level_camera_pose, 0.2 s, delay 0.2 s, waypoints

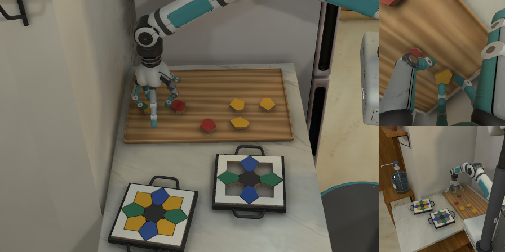R -148 1078 1312, 1 100 0, -95 1 30, 53, tips 0 -34 146, 113 -36 130, 20 28 147, -20 28 146, -110 -36 132. Base. Camera 1138, -3 67 74, 100 4 0
R463770578501600500405501530053t500500500i500500500m500500500r500500500l500500500 B500500500

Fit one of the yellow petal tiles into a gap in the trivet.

R457773586500600500403500522052l496499496
